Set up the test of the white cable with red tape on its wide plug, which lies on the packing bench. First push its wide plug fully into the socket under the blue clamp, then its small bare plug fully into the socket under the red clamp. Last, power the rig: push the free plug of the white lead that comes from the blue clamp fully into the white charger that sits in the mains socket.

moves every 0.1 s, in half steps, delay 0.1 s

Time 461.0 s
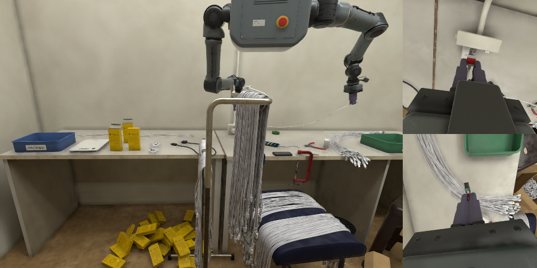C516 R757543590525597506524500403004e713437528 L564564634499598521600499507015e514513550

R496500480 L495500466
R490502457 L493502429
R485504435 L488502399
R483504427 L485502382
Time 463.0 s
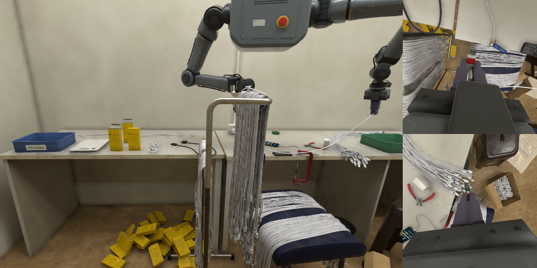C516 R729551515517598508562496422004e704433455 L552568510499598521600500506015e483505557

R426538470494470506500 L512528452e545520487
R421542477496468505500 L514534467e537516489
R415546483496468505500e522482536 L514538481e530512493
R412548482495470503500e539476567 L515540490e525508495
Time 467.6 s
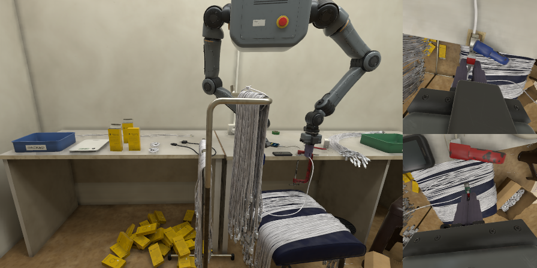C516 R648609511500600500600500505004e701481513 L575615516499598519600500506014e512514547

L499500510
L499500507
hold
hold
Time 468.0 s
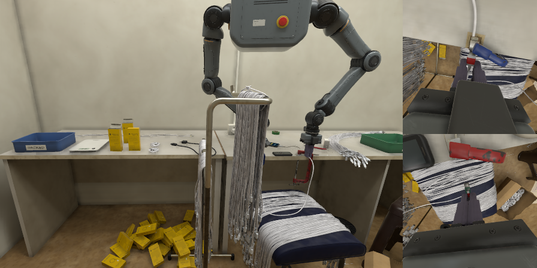C516 R648609510500600500600500505004e701481513 L576615516499598519600500505014e511514547

L499504510505500502500
L500504512509500500500
L498504517507500501500
L499504523
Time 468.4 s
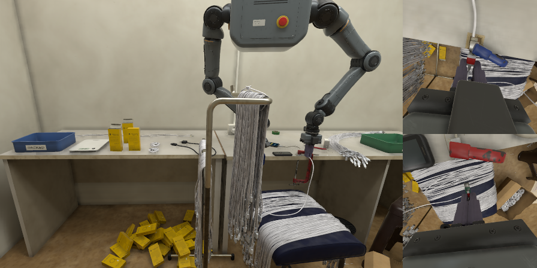C516 R648609510500600500600500505004e701481513 L575615517499597522600500505014e513514548

L499506528504500500500
L498506533
L498506538
L497506540505498502500
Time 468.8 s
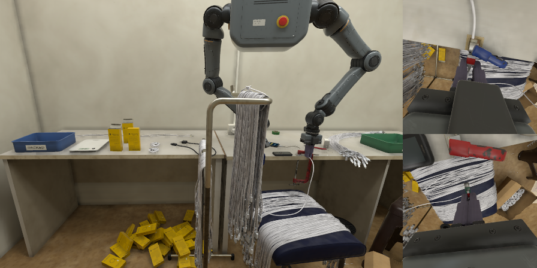C516 R648609509500600500600500505004e701481513 L575615518499598522600500504015e512513549

L498506538
L499504535504498500500
L498502526503498501500
L499500510501498502500
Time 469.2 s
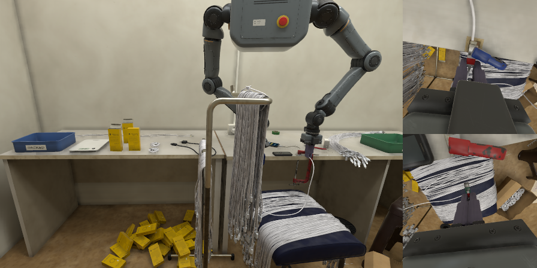C516 R648609510500600500600500505004e701481513 L575616519499598521600500505014e511513549

L499500503500498500500
L500498496500500500500
L501498493e508500502
hold
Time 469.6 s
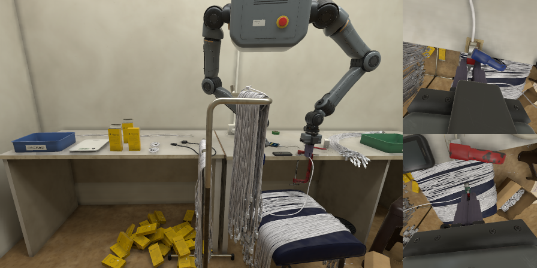C516 R648609511500600500600500505004e701481513 L575616518499598521600500505014e512514548

hold
hold
L500498496
L499498498500500500511
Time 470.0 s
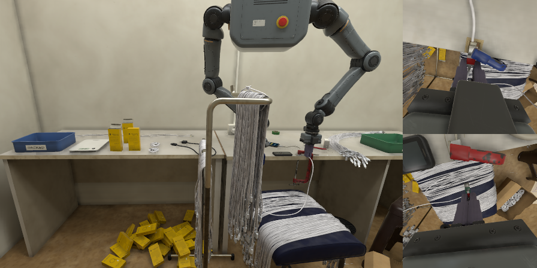C516 R648609511500600500600500505004e701481513 L575616518499598521600500505014e512514549

hold
hold
hold
L500500500
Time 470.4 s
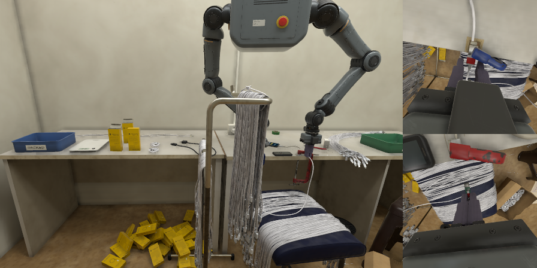C516 R648609511500600500600500505004e701481513 L575615518499598521600500505025e512514549

R499504503
R498506505
R498510508
R498512508501500502500 L500498500
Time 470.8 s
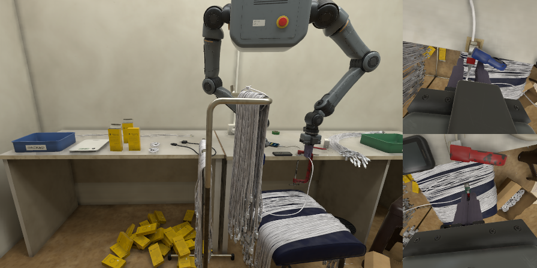C516 R648611512500600500600500505004e700482514 L575615518499598521600500505025e512514549

R498514508 L500484500
R499514510 L501466497498500496500
R496512514503498501500 L506448494491508487500
R495510516 L513438491484516475500
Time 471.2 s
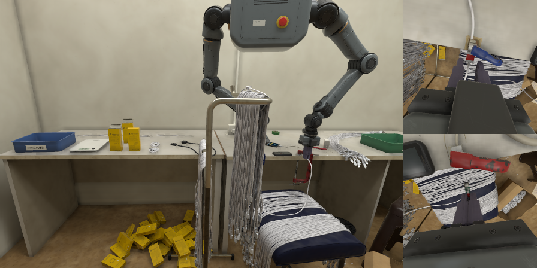C516 R647613514499600501600501506004e699483515 L576608517504598518600496503025e507512552

R497508515 L532440487480520463500e471468575
R500504516 L550452486476524456500e489464575
R502500512 L549470489478520464500e497472552
R500500509 L536486491485514476500
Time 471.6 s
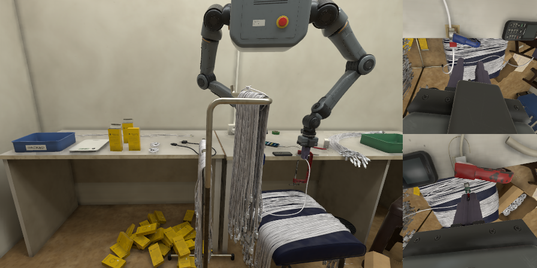C516 R647615517499600502600501506004e698484516 L585598515532595500594468491025e504506566

L519496494493508488500
L508500498497502495500
hold
hold
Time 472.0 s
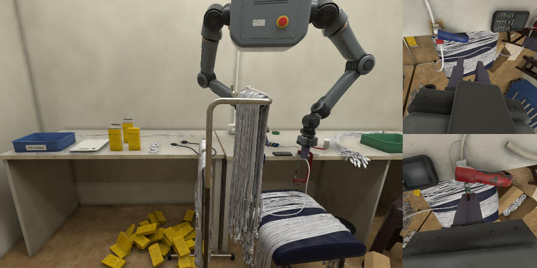C516 R647615518499600502600501506004e698484516 L587597514537593495592462489025e504505567

hold
R499502503
R498502508
hold
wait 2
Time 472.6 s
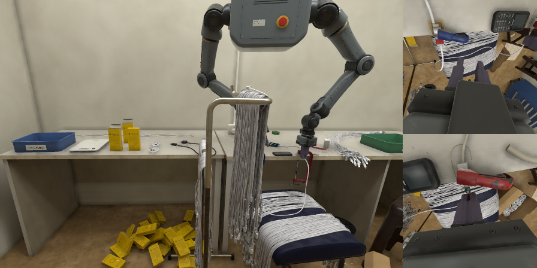C516 R647615519499600502600501506004e697484517 L587597514537593495592462489025e504505567

R499500503
hold
R500500504
R500500504501500502500
R498500505
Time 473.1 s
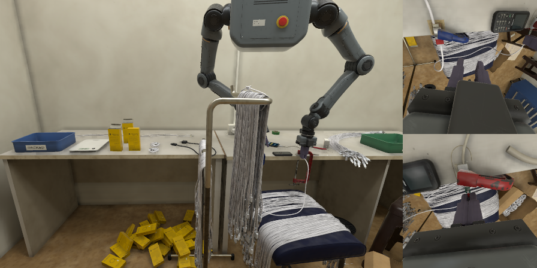C516 R647615519498600502600502506004e697484517 L587597514537593495592463489025e504505567

R497500506
R496500505
R496500505
R497500506
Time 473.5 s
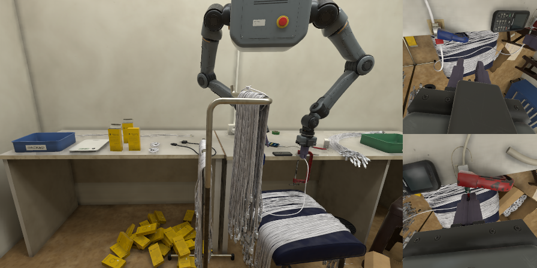C516 R647615519498600502600501506004e697485517 L587597514537593495592462489025e504505567

R499500510
hold
R500500512
hold
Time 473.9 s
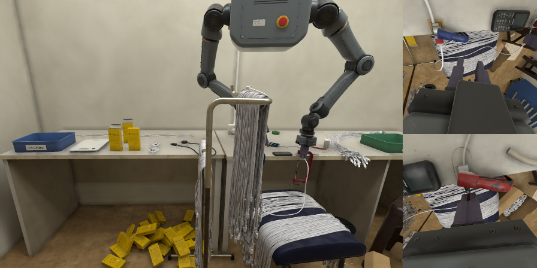C516 R647615520498600501600502506004e697484517 L587597514537593495592462489025e504505567

hold
R500500516
R498500522
R499498528
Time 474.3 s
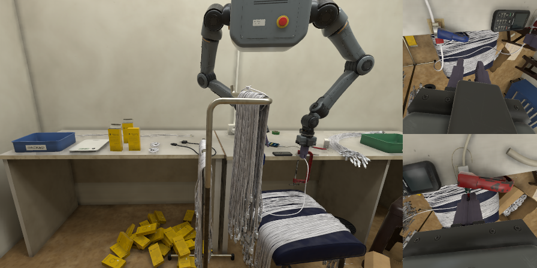C516 R647615520498600500600502506004e697484517 L587597513537593495592462489025e504505567

R498498533
R499498535
R498498538
R497500536
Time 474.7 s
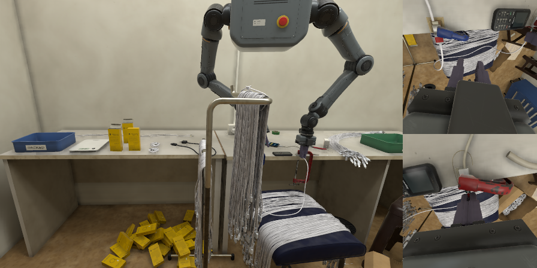C516 R647615521498600499600502506004e697484518 L587597513537593495592462489025e504505567

R498500529
R499500519
R499500507
R500500500
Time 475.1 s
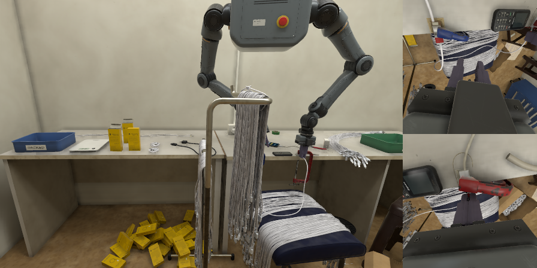C516 R647615521498600501600502506004e697484518 L587597514537593495592462489025e504505567

R499500494
R501500493
hold
hold
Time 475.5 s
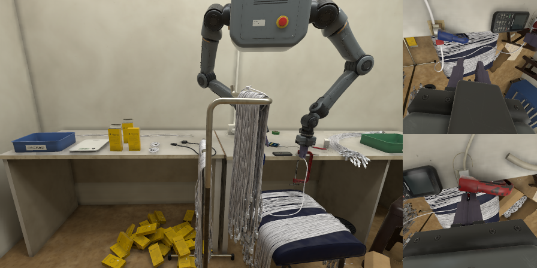C516 R646615521498600503600502506004e697484517 L587597514537593495592463489025e504505567

R500500496
R500500500497500499512
hold
R500500500500500500500
hold
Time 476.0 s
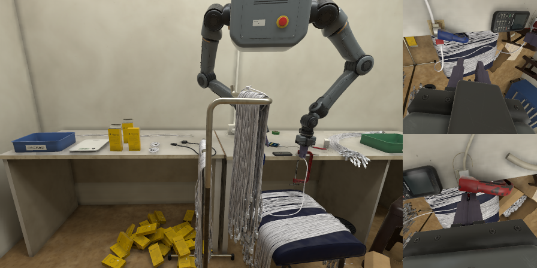C516 R646615521498600502600502506004e697484517 L587597514537593495592463489025e504505567

hold
hold
L500498504501500502504
L498492526500502504500
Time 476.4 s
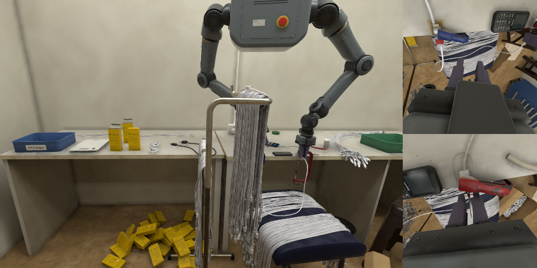C516 R646615521498600502600502506016e697484517 L587597515537593496592463489025e504505567

L495486553501502506500
L492480580501502511500e481480529
R500498500 L491478596502502512500e486476533
R502482499 L494482609502504512500e493478533
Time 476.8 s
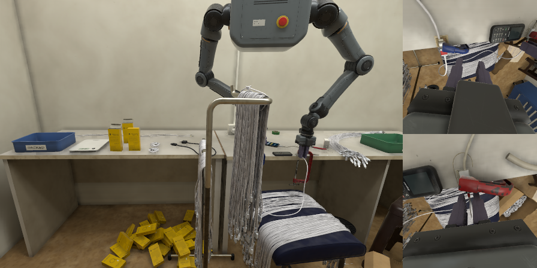C516 R646615521498600502600502506016e697484517 L586594528531595496594469487029e500501573

R501462497 L494490613502504515500e504478532
R504446495 L494498618502502517500e516478532
R506434494 L496502617502502517500e525478532
R515430494 L495508615502504515500e531478531
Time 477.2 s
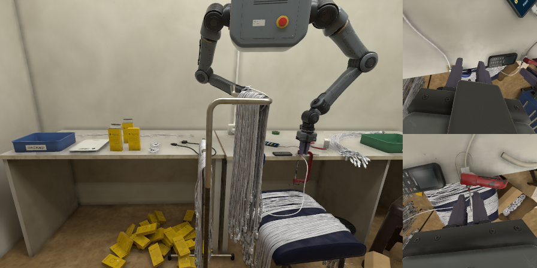C516 R647604520498600502600502506016e703477515 L584592556519598497597481484029e502496580

R523428496 L496512617502504515500e535476531
R531430499 L498512616504504516500e543478529
R536432499 L497512614504504516500e546478525
R536436499 L496510605503502514500e547478520
